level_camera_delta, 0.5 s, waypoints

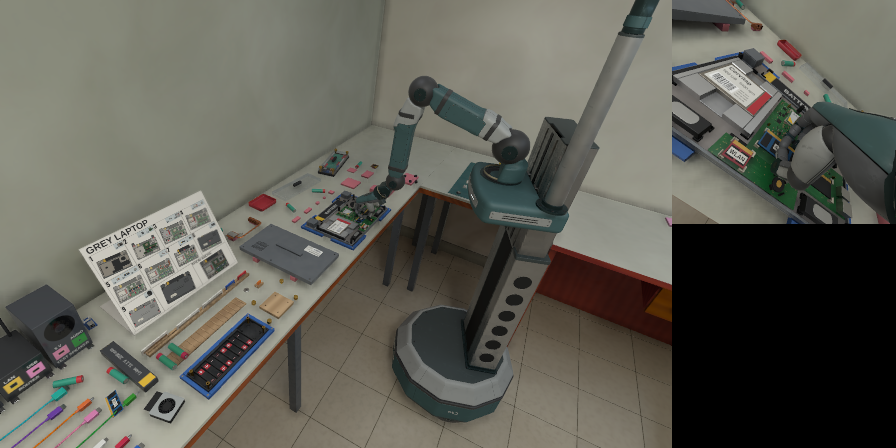R 161 919 1328, -3 100 -8, -86 1 52, 0, tips 18 37 106, 19 51 108, 7 44 74. Base. Camera 1737, 3 58 81, 100 -5 0

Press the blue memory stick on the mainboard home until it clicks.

R501522499500500500500t500504500i500500500m500500500 B500500500
